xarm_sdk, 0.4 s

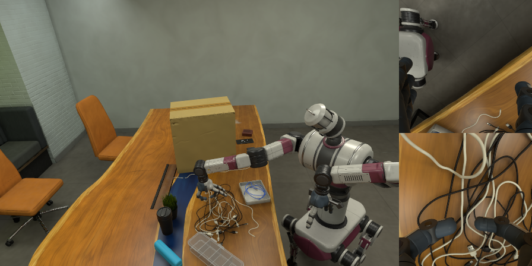R 667 -451 828, -12 7 -99, -84 52 14, 20, tips 0 -20 129, 23 102 129, 0 18 131, -23 102 129. L 482 120 967, -1 0 -100, 100 0 -1, 126, tips 0 76 145, 23 -74 147, 0 -74 147, -23 -74 147. Camera 1423 537 1915, -53 -71 -46, -77 63 -8
right.set_servo_cartesian([666.8, -450.8, 827.9, 172.0, -0.4, -121.4])
right.set_gripper_position(136)
right.move_thumb(0.0, -19.8, 129.3)
right.move_index(23.0, 102.5, 128.7)
right.move_middle(0.0, 18.1, 130.6)
right.move_ring(-23.0, 102.4, 128.7)
left.set_servo_cartesian([482.0, 120.2, 967.3, -179.3, -0.2, 90.0])
left.set_gripper_position(850)
left.move_thumb(0.0, 75.7, 144.9)
left.move_index(23.0, -74.1, 146.5)
left.move_middle(0.0, -74.1, 146.5)
left.move_ring(-23.0, -74.1, 146.5)

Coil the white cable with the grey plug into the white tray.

right.set_servo_cartesian([671.2, -440.3, 822.1, 171.8, 0.2, -129.6])
right.set_gripper_position(134)
right.move_thumb(0.0, -20.3, 129.1)
right.move_index(23.0, 102.2, 129.2)
right.move_middle(0.0, 18.0, 130.7)
right.move_ring(-23.0, 102.2, 129.2)
left.set_servo_cartesian([482.1, 120.2, 967.3, -179.3, -0.2, 90.0])
